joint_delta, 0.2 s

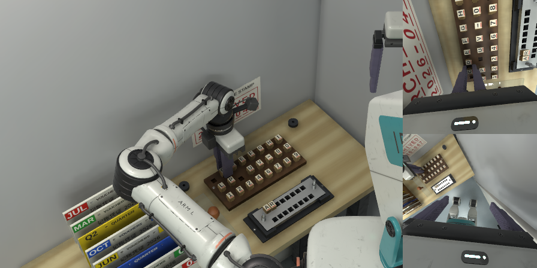R joints 145 0 -119 52 149 -107 46, 440 -32 1188, 0 0 -100, 0 -100 0, 128. L joints 107 54 -119 87 102 -75 -22, 505 354 813, 0 -1 -100, -77 -63 1, 16. Torso joints 270. Camera -490 201 2149, 63 13 -76, 10 -99 -9

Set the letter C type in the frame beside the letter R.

R501501500502500501501500 L521504512507507471503484
